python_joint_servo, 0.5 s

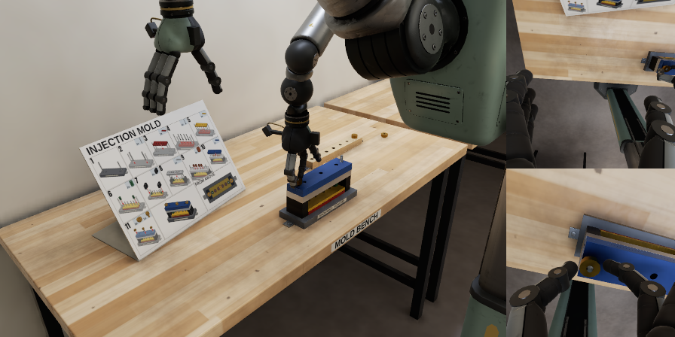R joints 106 -8 -127 102 -49 9 -92, 408 59 130, 0 -1 -100, 34 -94 1, 30, tips 0 -25 145, 23 102 129, 0 23 147, -23 103 129. L joints -16 136 23 119 -65 38 -126, 438 351 413, 0 0 -100, 0 -100 0, 126, tips 0 76 145, 23 -74 147, 0 -74 147, -23 -74 147. Torso joints 877. Base. Camera -247 810 655, 66 -60 -45, -69 -73 -4
right.servo_j([1.852, -0.138, -2.212, 1.776, -0.864, 0.150, -1.613])
right.gripper.move(0.030)
right.move_thumb(0.000, -0.025, 0.145)
right.move_index(0.023, 0.102, 0.129)
right.move_middle(0.000, 0.023, 0.147)
right.move_ring(-0.023, 0.103, 0.129)
left.servo_j([-0.271, 2.376, 0.394, 2.082, -1.138, 0.655, -2.203])
left.gripper.move(0.126)
left.move_thumb(0.000, 0.076, 0.145)
left.move_index(0.023, -0.074, 0.147)
left.move_middle(0.000, -0.074, 0.147)
left.move_ring(-0.023, -0.074, 0.147)
torso.move(0.877)
base.move(0.000, 0.000, 0.000)

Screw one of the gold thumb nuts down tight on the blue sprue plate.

right.servo_j([1.863, -0.149, -2.220, 1.783, -0.848, 0.147, -2.496])
right.gripper.move(0.029)
right.move_middle(0.000, 0.022, 0.146)
right.move_ring(-0.023, 0.103, 0.130)
